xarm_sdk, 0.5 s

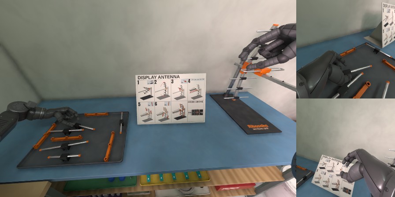R 488 -219 423, 26 64 -72, 86 18 47, 24, tips 15 28 124, 24 66 125, 6 66 125, -10 40 66, -22 39 59. L 497 505 60, -8 -64 -76, -99 12 0, 18, tips 15 -24 124, 15 -69 125, 6 -44 74, -10 -40 65, -22 -39 59. Base. Head 9 29. Camera 145 15 514, 80 13 -58, 15 -99 -2
right.set_servo_cartesian([488.3, -218.8, 423.2, 147.1, -30.6, 120.1])
right.set_gripper_position(209)
right.move_thumb(14.9, 27.6, 124.5)
right.move_index(23.7, 66.2, 125.4)
right.move_middle(6.2, 66.0, 125.3)
right.move_ring(-9.9, 40.2, 65.8)
right.move_little(-21.6, 38.9, 59.0)
left.set_servo_cartesian([496.6, 505.0, 59.5, 179.8, -40.2, -96.8])
left.set_gripper_position(159)
left.move_thumb(14.7, -23.7, 124.1)
left.move_index(15.4, -69.4, 125.2)
left.move_middle(6.4, -44.0, 74.0)
left.move_ring(-9.6, -39.8, 65.5)
left.move_little(-21.7, -38.6, 59.3)
base.move(0.0, 0.0, 0.0)
head.move(8.6, 28.5)

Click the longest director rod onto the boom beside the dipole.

right.set_servo_cartesian([487.7, -219.0, 423.6, 147.0, -30.6, 120.2])
right.move_thumb(15.1, 27.1, 124.2)
right.move_middle(6.2, 65.8, 125.2)
right.move_ring(-9.9, 40.4, 65.1)
right.move_little(-21.4, 39.2, 58.7)
left.set_servo_cartesian([496.3, 505.1, 35.9, 179.7, -39.8, -96.7])
left.set_gripper_position(70)
left.move_thumb(14.8, -31.0, 124.2)
left.move_index(14.7, -62.1, 125.3)
left.move_middle(6.4, -44.0, 73.9)
left.move_ring(-9.7, -39.8, 65.6)
left.move_little(-21.5, -38.6, 59.4)
base.move(0.1, -0.1, 0.0)
head.move(8.5, 28.5)
